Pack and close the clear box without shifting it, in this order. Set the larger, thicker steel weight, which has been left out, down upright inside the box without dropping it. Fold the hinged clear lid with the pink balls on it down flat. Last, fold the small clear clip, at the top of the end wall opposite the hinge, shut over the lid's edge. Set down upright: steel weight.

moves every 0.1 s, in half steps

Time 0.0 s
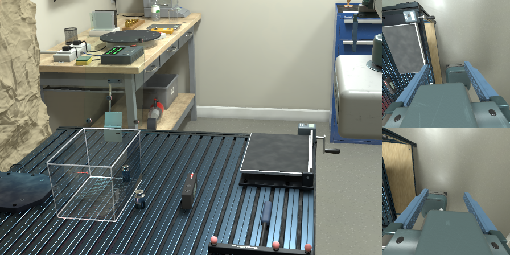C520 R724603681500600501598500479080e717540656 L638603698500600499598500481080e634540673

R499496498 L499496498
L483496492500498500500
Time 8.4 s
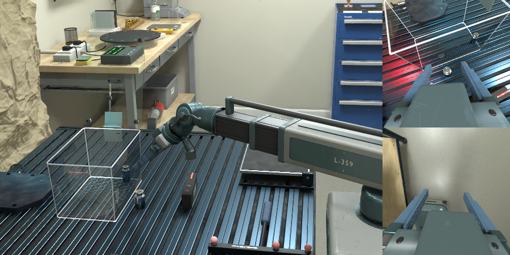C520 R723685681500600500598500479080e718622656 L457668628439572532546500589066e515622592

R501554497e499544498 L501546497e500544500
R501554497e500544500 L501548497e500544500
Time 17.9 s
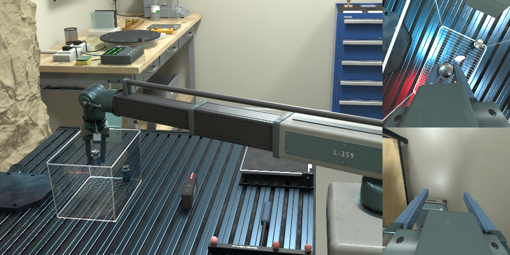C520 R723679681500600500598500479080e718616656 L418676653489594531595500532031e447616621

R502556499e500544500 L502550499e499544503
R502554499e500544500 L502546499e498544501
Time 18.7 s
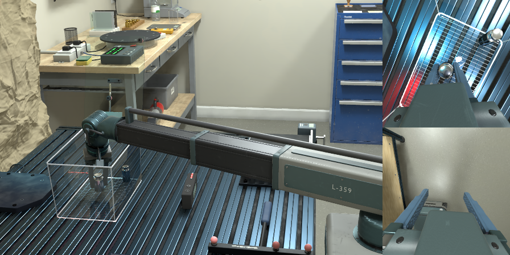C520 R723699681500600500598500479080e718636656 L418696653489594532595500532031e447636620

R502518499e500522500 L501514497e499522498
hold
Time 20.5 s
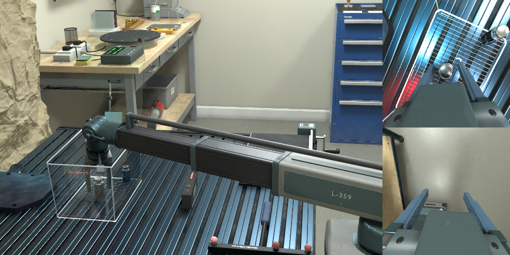C520 R723702681500600500598500479080e718639656 L418698653489594533595500533052e447639620

R502486499e500490500 L502484499e498490501
R501470497e500472500 L502468499e498472501
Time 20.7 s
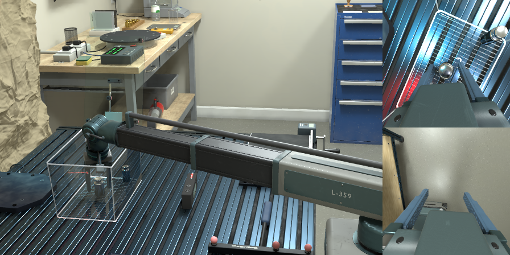C520 R723700681500600500598500479080e718638656 L418697654489594533595500533052e447638620

R501454497e500460500 L501450497e499460498
R501442497e500454500 L501440497e502454495
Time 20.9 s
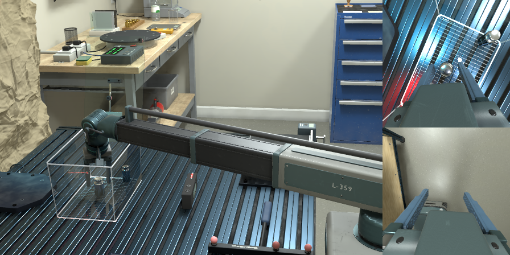C520 R723696681500600500598500479080e718634656 L418692653489594533595500533052e447634620

R502436499e500454500 L501434497e503454492
R502440499e500456500 L502438499e502456495
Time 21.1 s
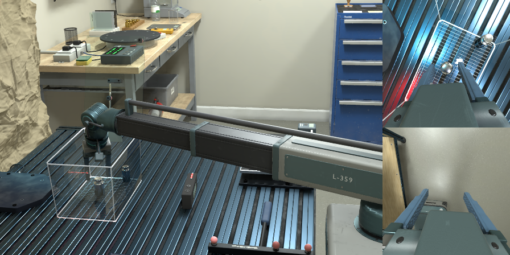C520 R723691681500600500598500479080e718629656 L418687653488593534595500532052e447629619

R501440497e500456500 L501440497e500456500
R501446497e499456498 L501448497e498456505
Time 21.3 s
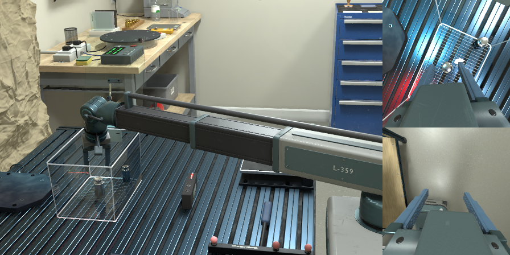C520 R723685681500600500598500479080e718624656 L418682653489593534595500533052e447624619

R501460497e500464500 L501462497e497464508
L502480499
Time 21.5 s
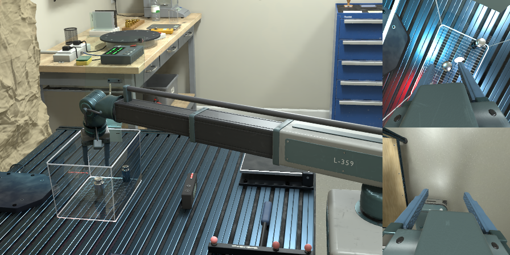C520 R723682681500600500598500479080e718620656 L418678653489594533595500533052e447620620

hold
hold
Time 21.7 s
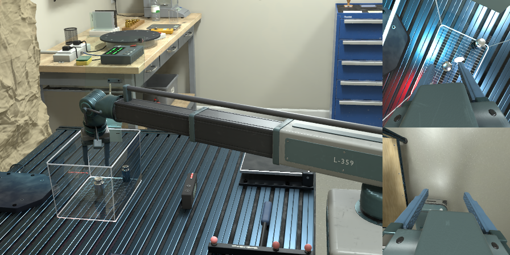C520 R723682681500600500598500479080e718619656 L418679654489594533595500533052e447619620

hold
hold
L499486503511500508500
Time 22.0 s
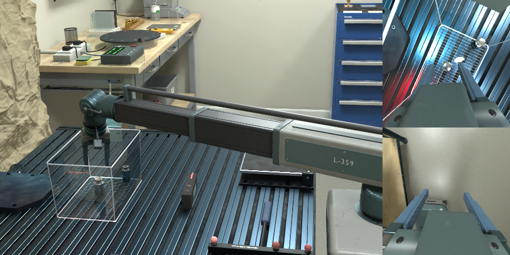C520 R723682681500600500598500479080e718619656 L418679653489594533595500533052e447619620

L495474509518502516500
L494462512526504523500
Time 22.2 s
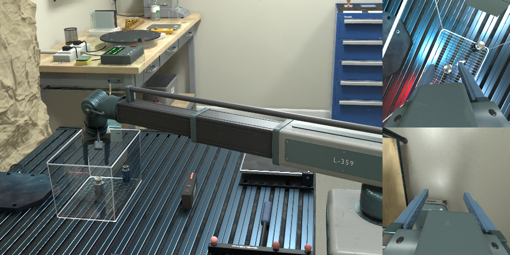C520 R723682681500600500598500479080e718619656 L417677655484591539595503532052e449619617

L490452516533504527500
L491438518536504529500
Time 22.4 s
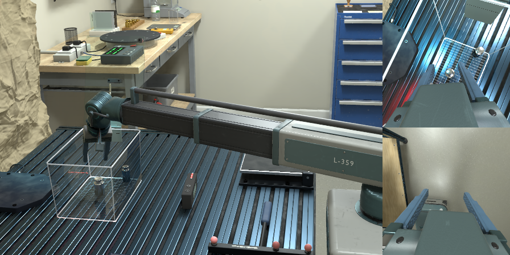C520 R723682681500600500598500479080e718619656 L416672656477584549595508531052e453619613

L492426520540504534500
L499414521540504537500
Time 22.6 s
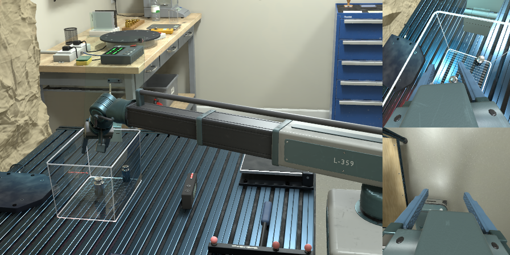C520 R723682681500600500598500479080e718619656 L415665659468573561594515531052e457619608

L505408520538504537500
L522406518533502542500
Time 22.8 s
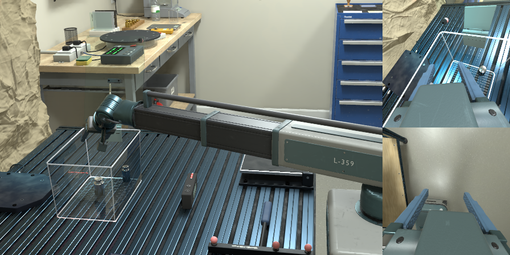C520 R723682681500600500598500479080e718619656 L415656661460559570592523533052e463619604

L544408519528500544497
L575426518513494542500
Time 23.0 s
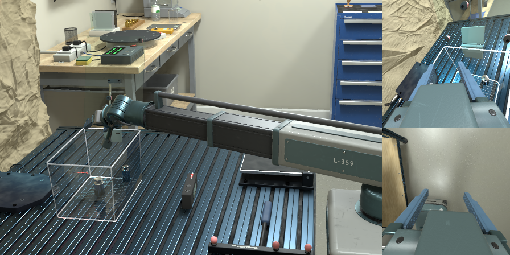C520 R723682681500600500598500479080e718619656 L419647663452544576587534536052e472619603

L592448516501488539500
L592470516490488531495
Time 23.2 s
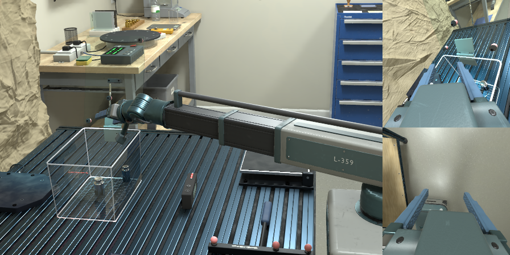C520 R723682681500600500598500479080e717619656 L429642665443536573579546539049e486619605

L583484516485488525500
L574492516483486521496
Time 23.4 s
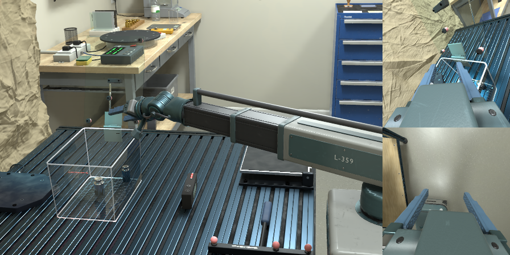C520 R723682681500600500598500479080e717619656 L438641667436534569573556540045e497619608

L569496518482488518500
L565498520479488517500
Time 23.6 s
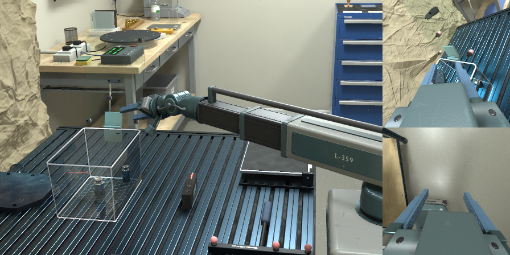C520 R723682681500600500598500479080e717619656 L445641669431534563567563539041e507619612

L561498522477486517496
L565498534472484520500
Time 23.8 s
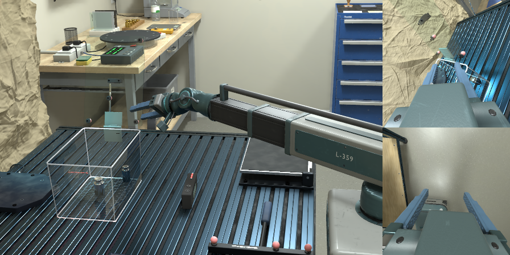C520 R723682681500600500598500479080e717619656 L452641672426535557561570537037e515619617

L570496549465480523497
L560492560459480526500
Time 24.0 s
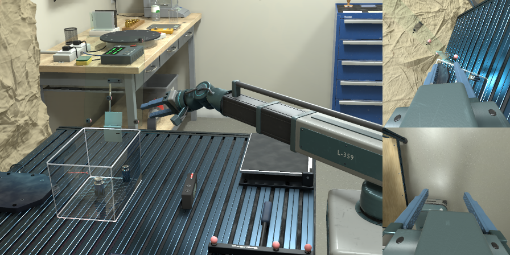C520 R723682681500600501598500479080e717619656 L459642677419535547552579531034e525619627

L543486568457480527500
L522480569457482525500
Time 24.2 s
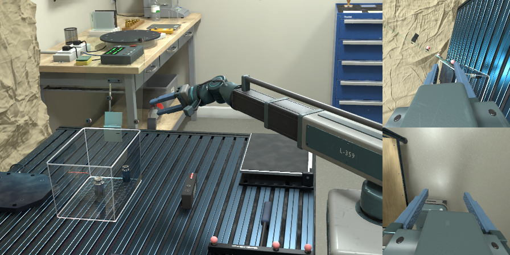C520 R723682681500600500598500479080e717619656 L464641684413534535542588521034e532619641

L507474570457484525500
L486466560458484524500
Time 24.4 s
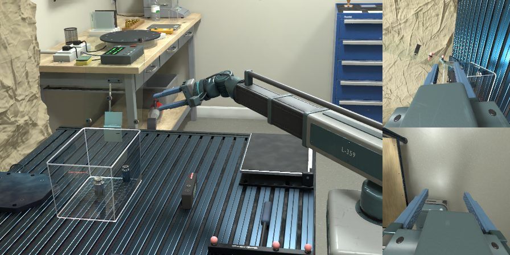C520 R723682681500600500598500479080e717619656 L465639692408530525533594508034e535619654

L469460550459484526500
L449454537461486525500
